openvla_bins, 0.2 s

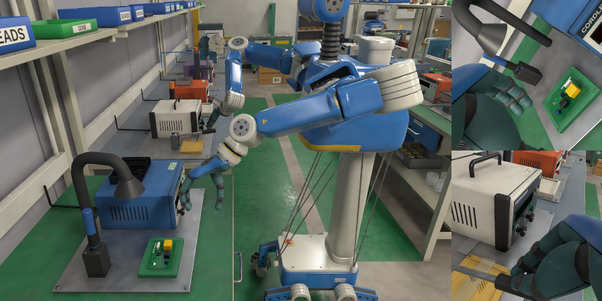R -79 -116 1470, -53 76 38, 2 -44 90, 0, tips 15 41 124, 21 51 126, 4 47 124. L -57 139 804, -3 98 20, 100 3 0, 59, tips 15 -10 125, 21 -84 125, 4 -84 125. Base. Camera 655, -2 -90 -44

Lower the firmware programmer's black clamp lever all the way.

131 141 134 127 127 133 0 128 128 128 128 128 128 128 128 128 128 128 128 128 128 128 158 128 128 128 128 128 128 128 128 128 128 128 128
